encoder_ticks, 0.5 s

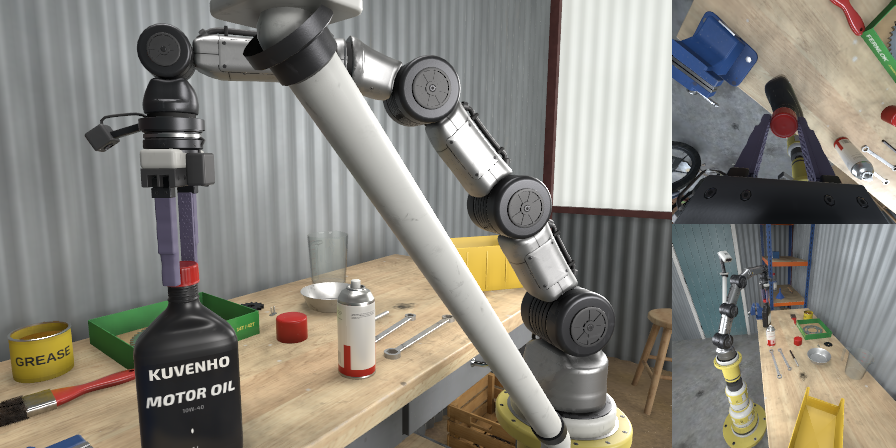R joints -54 31 1 56 0 91 -163, 300 410 238, 1 0 -100, 60 -80 0, 39. Camera -191 669 362, 68 -72 -14, -73 -68 -2
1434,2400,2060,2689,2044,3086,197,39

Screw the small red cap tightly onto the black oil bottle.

1420,2302,2093,2797,2017,2954,215,0
